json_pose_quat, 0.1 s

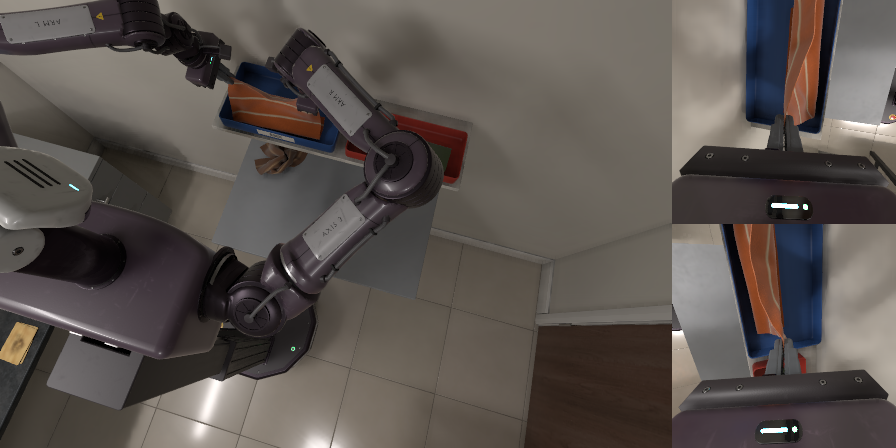R 577 -148 1262, 32 11 -94, 95 1 32, 2. L 575 80 1262, 31 -20 -93, -95 0 -31, 2. Base. Camera 62 -351 2041, 27 8 -96, 28 -96 0
{"right": {"position": [0.577, -0.148, 1.262], "rotation": [0.076, 0.689, 0.705, 0.151], "gripper": 0.002}, "left": {"position": [0.575, 0.080, 1.262], "rotation": [0.040, -0.683, 0.706, -0.184], "gripper": 0.002}, "base": [0.000, 0.000, 0.000]}

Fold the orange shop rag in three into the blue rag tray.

{"right": {"position": [0.563, -0.149, 1.266], "rotation": [0.064, 0.691, 0.706, 0.138], "gripper": 0.003}, "left": {"position": [0.561, 0.079, 1.265], "rotation": [0.031, -0.686, 0.706, -0.173]}}
